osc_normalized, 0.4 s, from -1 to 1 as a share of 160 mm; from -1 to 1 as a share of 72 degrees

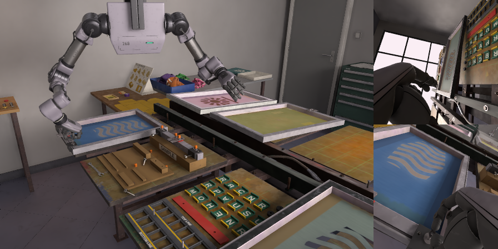R 211 -373 55, -15 -15 -98, -32 94 -10, 0, tips 15 36 109, 22 55 109, 5 44 67, -12 42 60, -27 39 54. L 427 413 282, 42 53 -74, -90 36 -26, 96, tips 15 12 123, 26 -105 124, 5 -106 125, -16 -106 122, -40 -102 103. Base. Camera 1662 -145 668, -90 23 -36, 25 97 0

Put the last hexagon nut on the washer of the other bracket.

[0.000, 0.000, -0.042, 0.000, 0.000, 0.000, 0.99, 0.000, 0.000, 0.000, 0.000, 0.000, 0.000, 0.000, 0.000, 0.000, 0.000, 0.000, 0.000, 0.000, 0.000, 0.000, 0.000, 0.000, 0.000, 0.000, 0.000, 0.000, -1.00, 0.000, 0.000, 0.000, 0.000, 0.000, 0.000, 0.000, 0.000, 0.000, 0.000, 0.000, 0.000, 0.000, 0.000, 0.000, 0.000, 0.000, 0.000]
